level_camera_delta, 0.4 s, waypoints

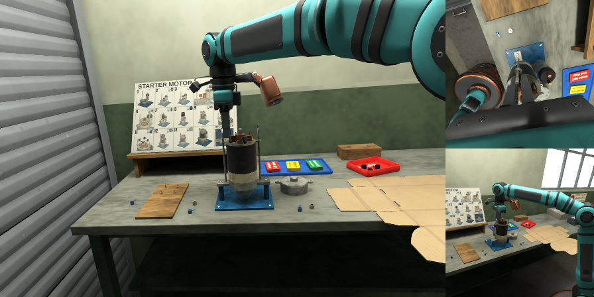R -1 168 738, 0 100 0, 8 0 100, 8. Camera 385, -2 28 96, 100 8 0

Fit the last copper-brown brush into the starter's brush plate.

R500502500500500500510
